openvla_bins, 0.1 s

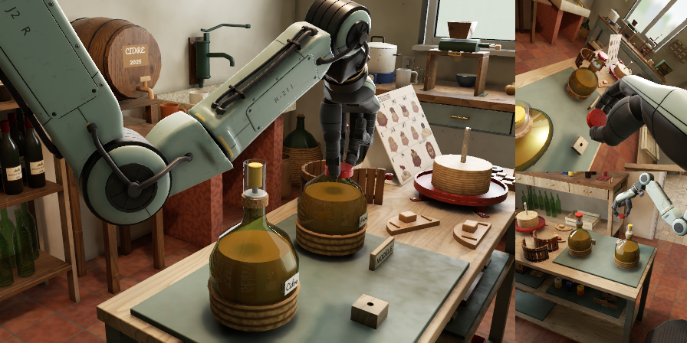R 139 -15 874, 0 95 32, 42 -29 86, 39, tips 19 26 149, 31 85 150, 8 85 150, -14 51 68. Base. Camera 559, 1 -95 -31

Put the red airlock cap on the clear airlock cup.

114 119 122 129 125 127 55 128 128 128 128 128 128 128 128 128 128 128 128 128 128 128
